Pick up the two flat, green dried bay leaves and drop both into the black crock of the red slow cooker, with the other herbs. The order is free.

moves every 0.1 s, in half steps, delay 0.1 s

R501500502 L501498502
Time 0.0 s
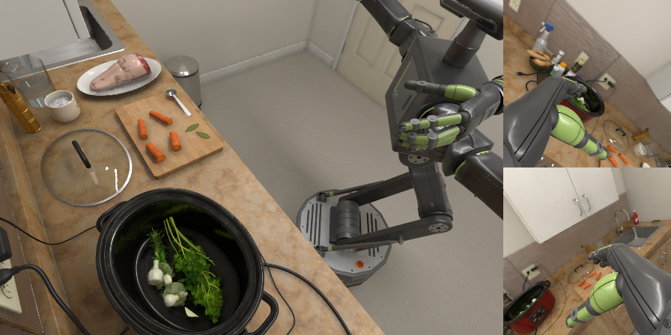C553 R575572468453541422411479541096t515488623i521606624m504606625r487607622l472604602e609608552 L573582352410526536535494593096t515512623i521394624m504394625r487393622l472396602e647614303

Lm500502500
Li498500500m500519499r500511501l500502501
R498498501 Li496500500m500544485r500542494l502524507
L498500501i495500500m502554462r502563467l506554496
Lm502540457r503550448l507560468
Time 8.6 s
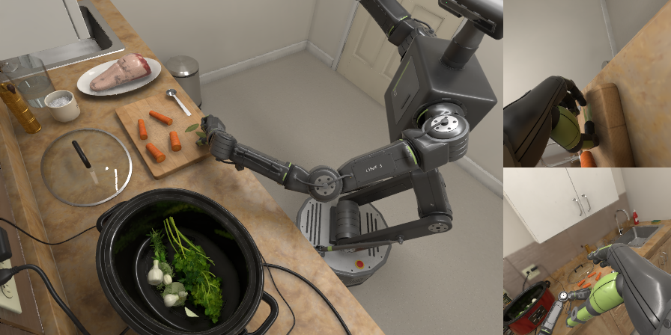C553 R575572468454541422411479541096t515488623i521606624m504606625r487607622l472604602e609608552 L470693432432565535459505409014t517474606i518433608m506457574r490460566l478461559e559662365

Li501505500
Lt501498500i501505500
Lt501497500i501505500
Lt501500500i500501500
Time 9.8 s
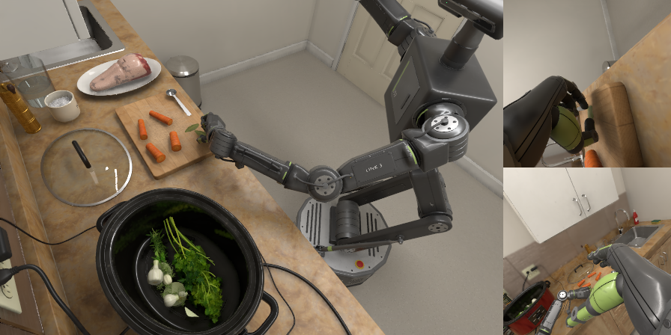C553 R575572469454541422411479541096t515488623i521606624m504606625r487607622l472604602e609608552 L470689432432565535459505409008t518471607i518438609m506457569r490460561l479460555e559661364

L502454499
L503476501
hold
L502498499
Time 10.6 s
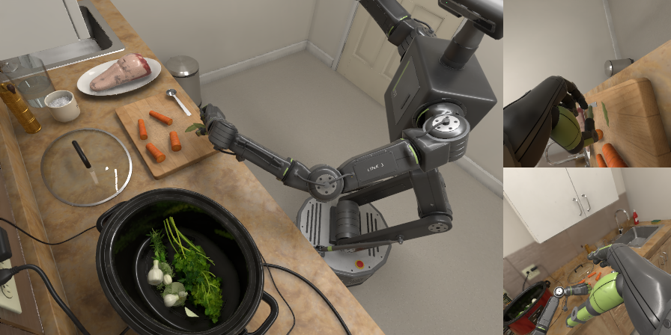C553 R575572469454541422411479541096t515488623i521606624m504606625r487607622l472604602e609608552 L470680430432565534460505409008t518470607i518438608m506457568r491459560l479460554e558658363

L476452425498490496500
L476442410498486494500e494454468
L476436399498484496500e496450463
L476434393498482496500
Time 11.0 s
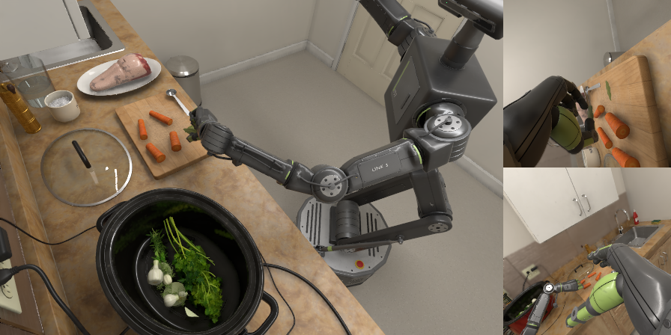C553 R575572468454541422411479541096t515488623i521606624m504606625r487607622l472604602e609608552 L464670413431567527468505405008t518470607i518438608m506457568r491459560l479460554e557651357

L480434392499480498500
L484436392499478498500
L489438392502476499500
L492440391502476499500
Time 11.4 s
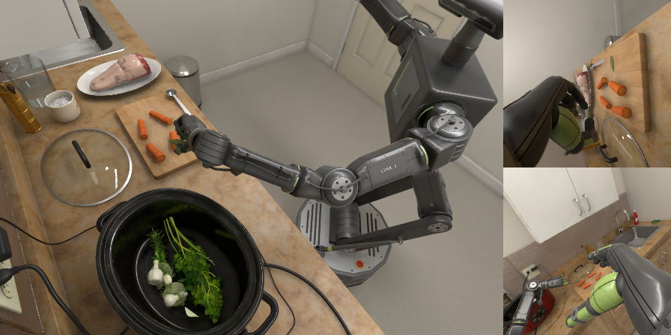C553 R575572468454541422411479541096t515488623i521606624m504606625r487607622l472604602e609608552 L459656389429569516483505402008t518470607i518438608m506457568r491459560l479460554e557642349

L493442388502474499500
L497448387502472499500
L501456385502472499500
L504466382502470499500
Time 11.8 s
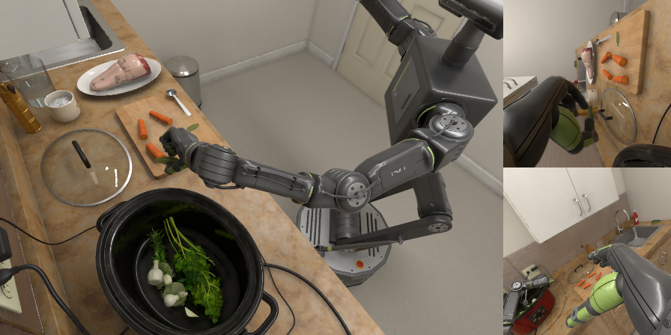C553 R575572468454541422411479541096t515488623i521606624m504606625r487607622l472604602e609608552 L457645363428569502503507400008t518470607i518438608m506457568r491459560l479460554e560635342

L506480381501468497500e517474467
L509496378500466496500
L511512379502466495500
L511526390500468494500
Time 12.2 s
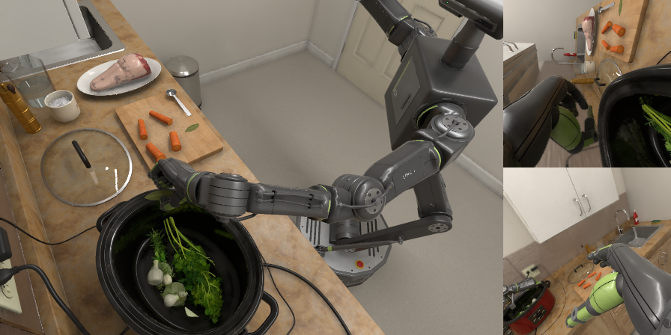C553 R575572468454541422411479541096t515488623i521606624m504606625r487607622l472604602e609608552 L458642336431571486527507404008t518470607i518438608m506457568r491459560l479460554e564630335

L512540407497470493500
L510546429496474491500
L510546446494480491500
L509536464495486493500
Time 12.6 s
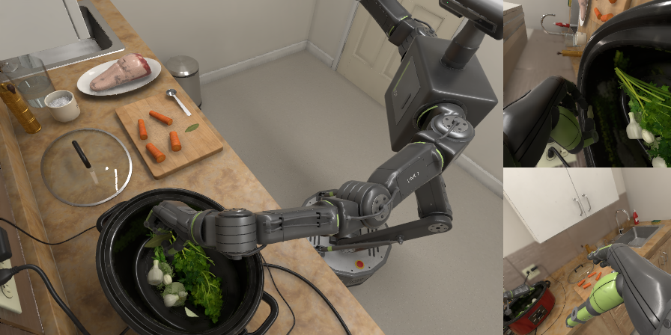C553 R575572468454541422411479541096t515488623i521606624m504606625r487607622l472604602e609608552 L460652316440575471547504412008t518470607i518438608m506457568r491459560l479460554e567630331

L507526475496492495500
L505514487497496497500
hold
hold
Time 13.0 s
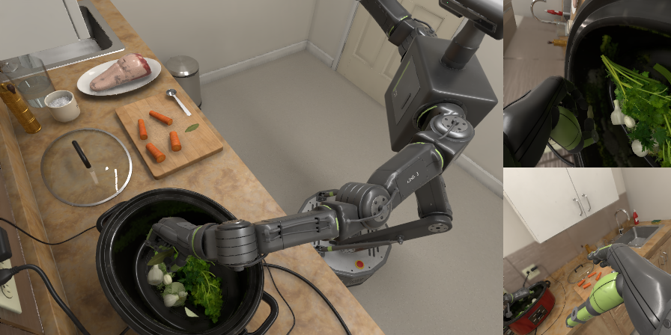C553 R575572468454541422411479541096t515488623i521606624m504606625r487607622l472604602e609608552 L461658310444576466552500414008t518470607i518438608m506457568r491459560l479460554e567631331

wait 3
L502496506
L503496507
hold
hold
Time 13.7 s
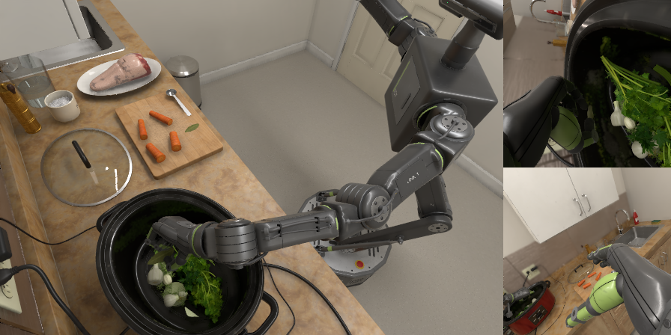C553 R575572468454541422411479541096t515488623i521606624m504606625r487607622l472604602e609608552 L461657311444576466552500414008t518470607i518438608m506457568r491459560l479460554e567631331

hold
Lt499499499i500502499
L503494501t499500500i500501500
L503490501t500502500i500498500
L502486506500498500500t500505502i499495500
L496474517501496502500t500508500i499490500m500500502r500500502l500500501
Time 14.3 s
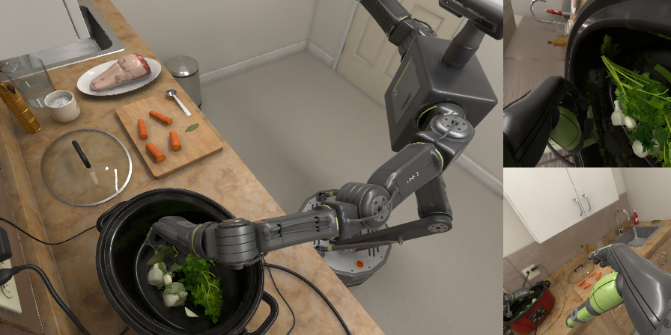C553 R575572468454541422411479541096t515488623i521606624m504606625r487607622l472604602e609608552 L461657311444576466552500414008t517471607i518438609m506457568r491459560l479460554e567631331

L489458531502496504500t500505499i499493499m500500504l500501502
L477442555501494502500m500500505l500502503
L470436575501492502500m500500504r500500502
L467448600496492500500l500500502
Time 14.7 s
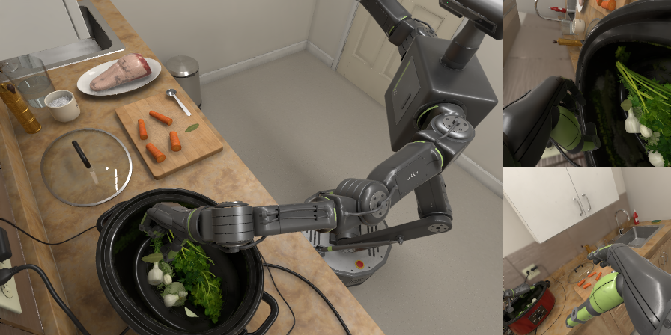C553 R575572468454541422411479541096t515488623i521606624m504606625r487607622l472604602e609608552 L458649317444575465555501416019t517478607i517429608m506457571r491459562l479461556e565628333

L468466617490492496500r499500502
L470486627489492494500m500500501r499500502l501500502e471484555
L477502628491492493500r500500502
L485516627491492495500
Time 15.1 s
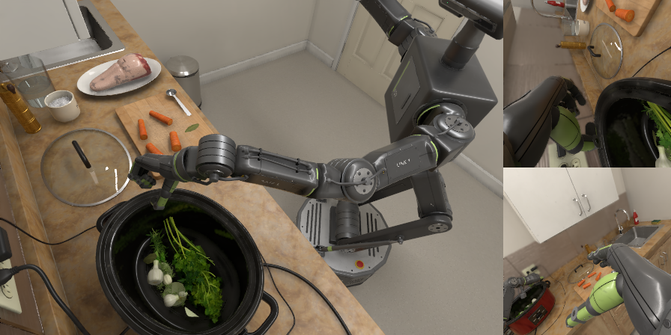C553 R575572468454541422411479541096t515488623i521606624m504606625r487607622l472604602e609608552 L450642341449574457560495420020t517478607i517429608m506457574r490459564l479461559e559624343

L491524627492492497500r500500501
L495534625494492496500
L499538626497492497500
L505542623498492501500
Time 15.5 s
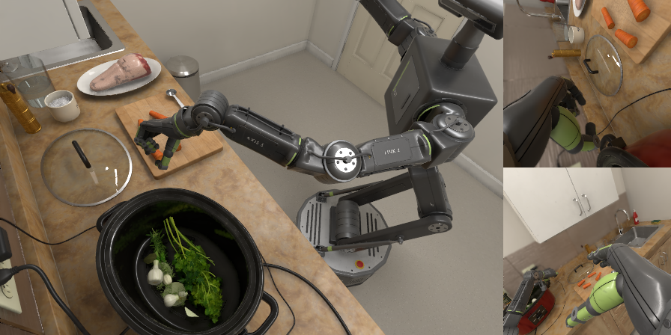C553 R575572468454541422411479541096t515488623i521606624m504606625r487607622l472604602e609608552 L448647369454573450564488424019t517478607i517429608m506457574r490459566l479461560e554626356

L510544619499490503500
L513546618498490505500e493522557
L516548619499492509500e493520557
L520550617502494510500
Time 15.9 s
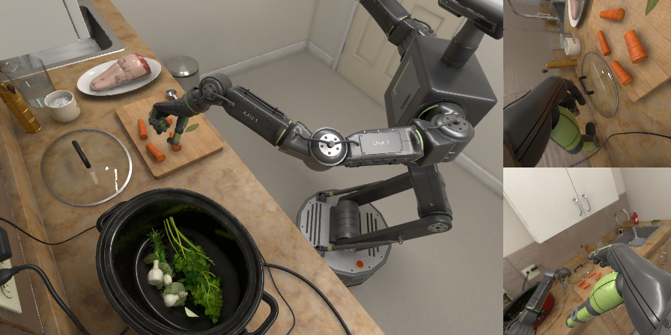C553 R575572468454541422411479541096t515488623i521606624m504606625r487607622l472604602e609608552 L449657395456571445570488429020t517478607i517429608m506457574r490459566l479461560e551631368

L523548614503494512500
L522548603502496514500
L522542592502498516500
L522534575503500514500
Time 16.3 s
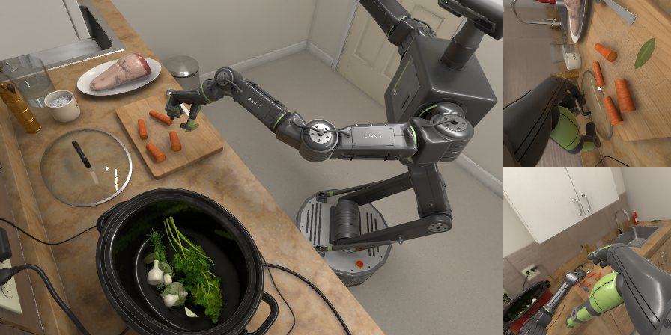C553 R575572469454541422411479541096t515488623i521606624m504606625r487607622l472604602e609608552 L453668420452568444573496432020t517478607i517429608m506457574r490459566l479461560e551637380

L520528559505502511500
L516518539504502509500
L512512525
L506504510501500502500
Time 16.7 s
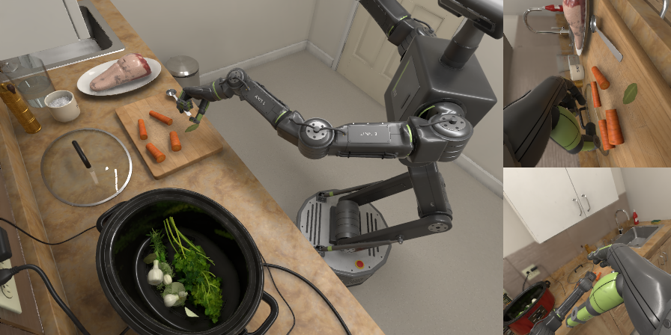C553 R575572469454541422411479541096t515488623i521606624m504606625r487607622l472604602e609608552 L457674435446565446573504431020t517478607i517429608m506457574r490459566l479461560e552643387

hold
L501498497
hold
L504498498
L508506503
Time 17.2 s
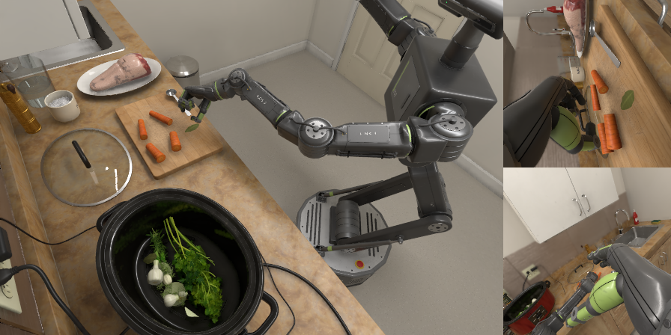C553 R575572469454541422411479541096t515488623i521606624m504606625r487607622l472604602e609608552 L457675436445564446573505432020t517478607i517429608m506457574r490459566l479461560e552643388

L509520507500502500500
L511540511
L510554509501504502500
L507558506
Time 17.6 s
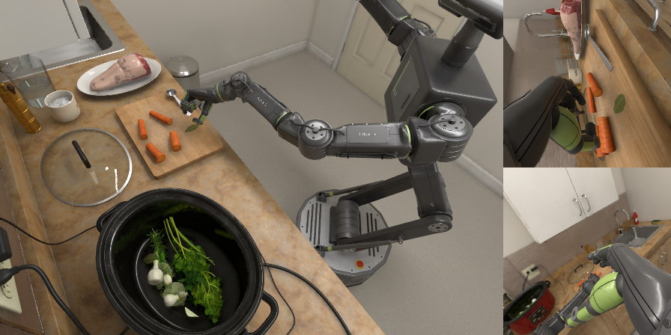C553 R575572469454541422411479541096t515488623i521606624m504606625r487607622l472604602e609608552 L459680438445564447572505431020t517478607i517429608m506457574r490459566l479461560e553646389

L504550498
L503536497
L501524497
L502512499
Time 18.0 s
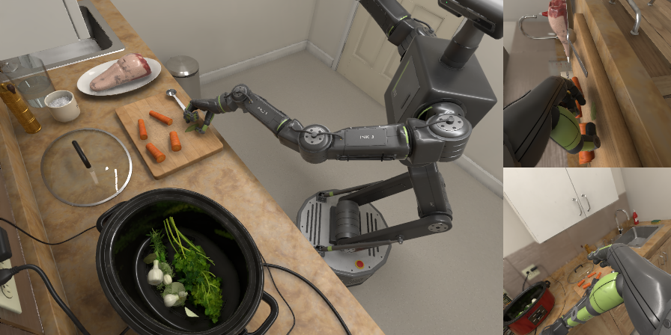C553 R575572469454541422411479541096t515488623i521606624m504606625r487607622l472604602e609608552 L460691439444564448571505430020t517478607i517429608m506457574r490459566l479461560e554651390

hold
hold
hold
Lt503496500i501505500
hold
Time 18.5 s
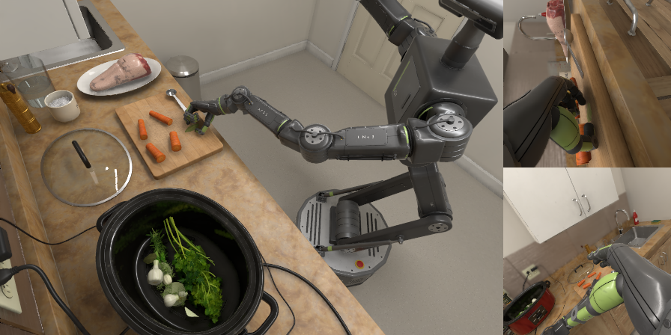C553 R575572469454541422411479541096t515488623i521606624m504606625r487607622l472604602e609608552 L460693439444564448571505430019t515477606i517429608m506457574r490459566l479461560e555652391

Li501505500
Lt502497501i500505500
Lt502497501i500505500
Lt502502500i501505500
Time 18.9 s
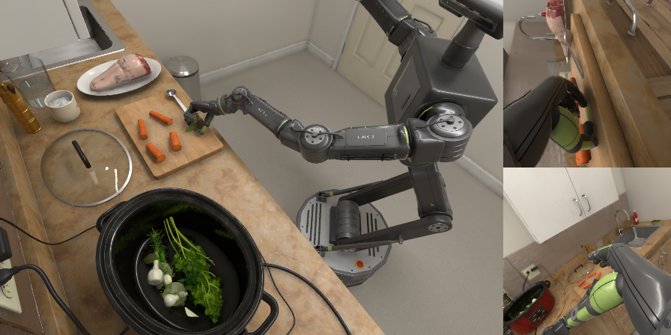C553 R575572469454541422411479541096t515488623i521606624m504606625r487607622l472604602e609608552 L460693439444564448571505430013t515474606i518435608m506457574r490459566l479461560e555652391

Lt502503500i501505500
Li501505500
Li500505500
Li500506500
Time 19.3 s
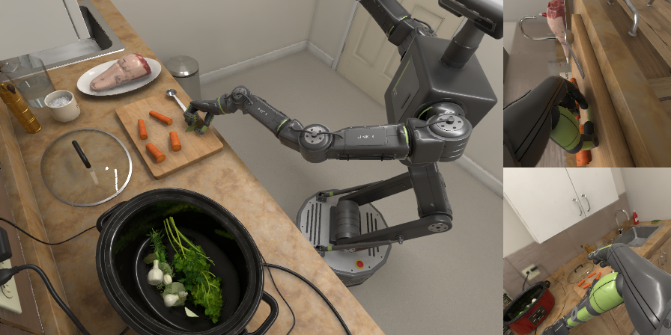C553 R575572469454541422411479541096t515488623i521606624m504606625r487607622l472604602e609608552 L459692440443564448571506430013t516475606i518439608m506457574r490459566l479461560e555652391

Li501506499
Li501506499
Lt501499500i501502498
Lt501496499i501504497m500500498r500500498l500499498
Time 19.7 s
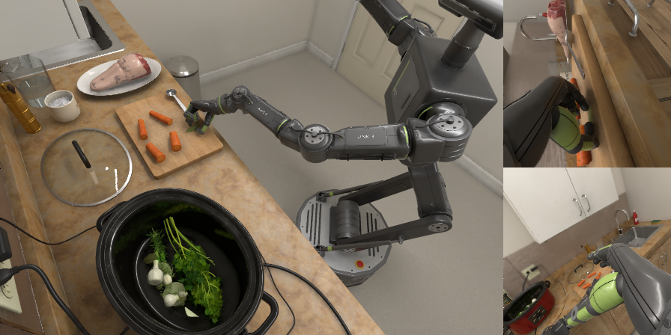C553 R575572469454541422411479541096t515488623i521606624m504606625r487607622l472604602e609608552 L459692440443564448571506430012t516476606i518442609m506457574r490459566l479461560e555652391

L504502494m500500497r500500497l500500497
L502496495m500500497r500500497l501500497
L502484495m500500497r500500497l501500497e494486496
L502470495m500500497r500500497
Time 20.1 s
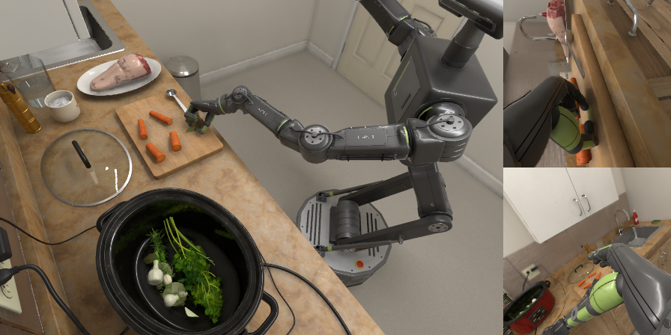C553 R575572469454541422411479541096t515488623i521606624m504606625r487607622l472604602e609608552 L460692440444564448571506430010t516474606i518441609m506457572r490460563l479461557e555652391

L503456497t500500499i501505498m500500497l500499498
L504446498m500500497r500499498
L504452498r500499499
Li500503498m500499500r500499500
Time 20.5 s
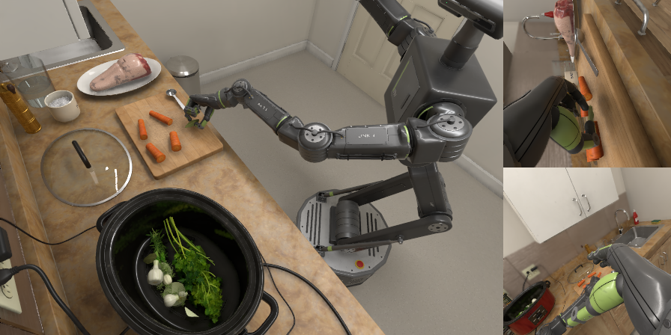C553 R575572469454541422411479541096t515488623i521606624m504606625r487607622l472604602e609608552 L460684439444564448571506430011t517475606i519441608m506457568r490459560l479460554e553648388

L501494497
L501498497
hold
hold
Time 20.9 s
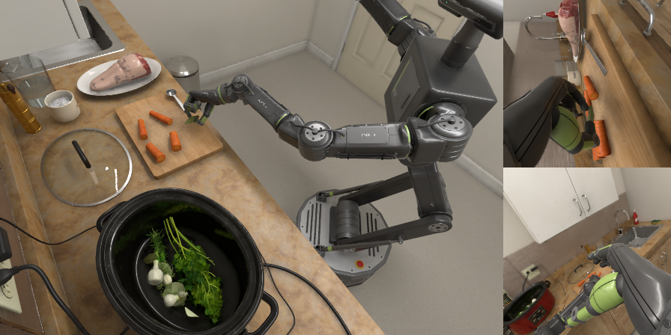C553 R575572469454541422411479541096t515488623i521606624m504606625r487607622l472604602e609608552 L459681439444564448571505430011t517475606i518441608m506456568r490459560l479460554e553646388

L503498497
L501500493
L501500493
hold
hold
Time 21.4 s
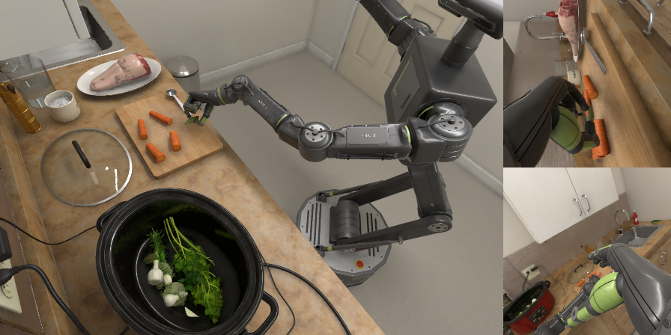C553 R575572469454541422411479541096t515488623i521606624m504606625r487607622l472604602e609608552 L459681439444564448571506430011t517475606i518441608m506456568r490459560l479460554e553646388

L497486476499496498500
L490474450501490497500
L484460424501484497500
L482452408498478496500
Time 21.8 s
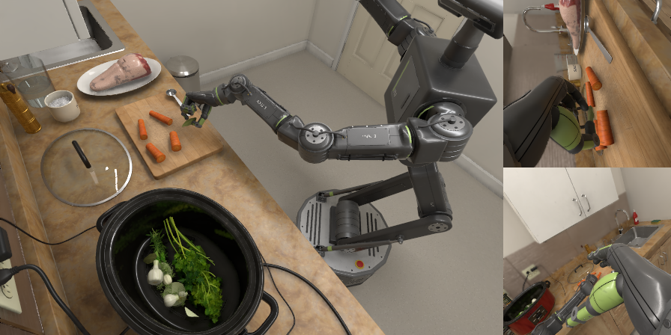C553 R575572469454541422411479541096t515488623i521606624m504606625r487607622l472604602e609608552 L458678432447565445575505433011t517475606i518441608m506456568r490459560l479460554e552645385

L482444393500476496500
L486442385500476496500
L489438382500476496500e498462453
L491440383501478497500
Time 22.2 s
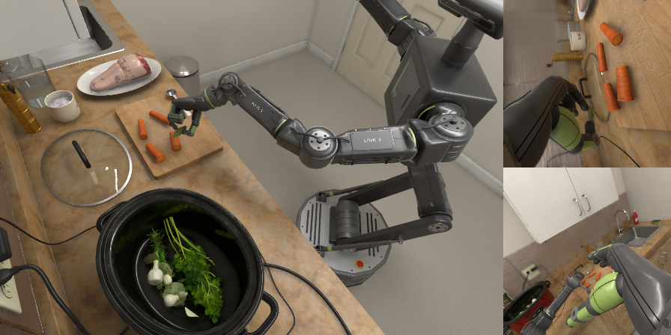C553 R575572469454541422411479541096t515488623i521606624m504606625r487607622l472604602e609608552 L454665405462566436586501450011t517475606i518441608m506456568r490459560l479460554e551637374

L495440381502478499500
L499442382502480499500
L504444382502480499500
L508446380502480499500
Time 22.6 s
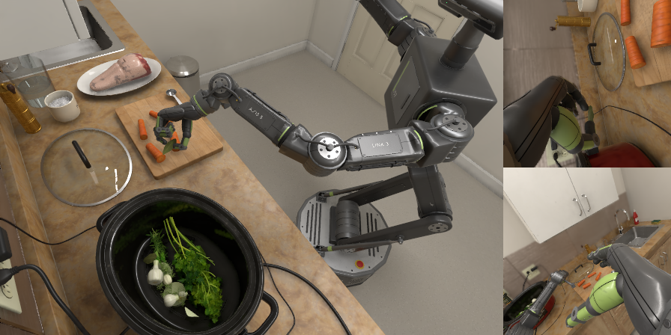C553 R575572468454541422411479541096t515488623i521606624m504606625r487607622l472604602e609608552 L453654382471567432593501462011t517475606i518441608m506456568r490459560l479460554e552633365

L510450377503480501500
L514456376503480503500e513478447
L518466374503480503500e519478447
L520474373503480503500
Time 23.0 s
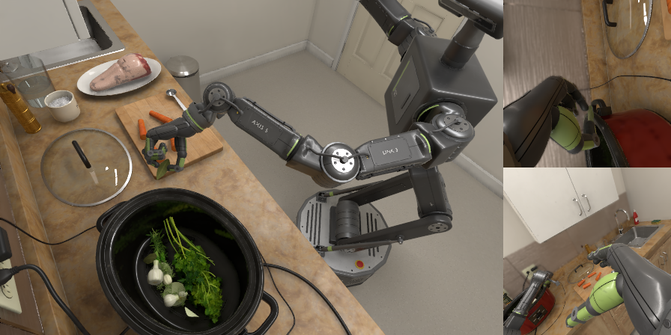C553 R575572468454541422411479541096t515488623i521606624m504606625r487607622l472604602e609608552 L455644355481569430597503477011t517475606i518441608m506456568r490459560l479460554e555628354

L522496374503480501500
L524514378502482499500
L524538395503486497500
L523550413502488495500
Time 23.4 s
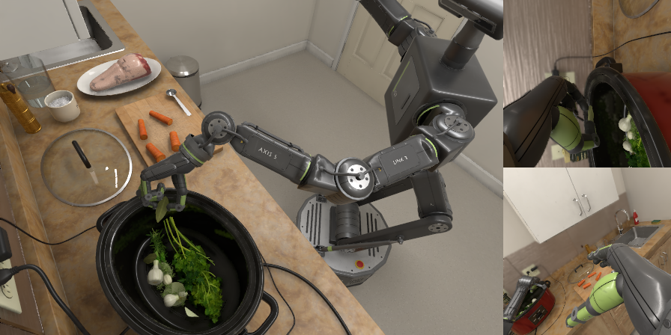C553 R575572468454541422411479541096t515488623i521606624m504606625r487607622l472604602e609608552 L460645327491570430600503491011t517475606i518441608m506456568r490459560l479460554e559627343

L519552434500492494500
L515544453498494494500
L513532469498496496500
L510520481
